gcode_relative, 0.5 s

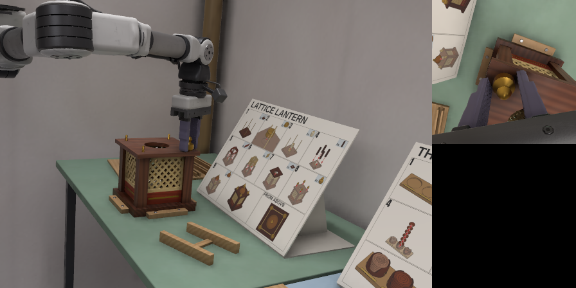R 653 -188 164, 0 0 -100, -83 -55 0, 33. Base. Camera 160 -1197 420, 48 85 -22, 88 -47 9

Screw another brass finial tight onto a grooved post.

G91 G1 X-0.1 Y0.0 Z18.1 A0.0 B0.0 C0.0 S41.7
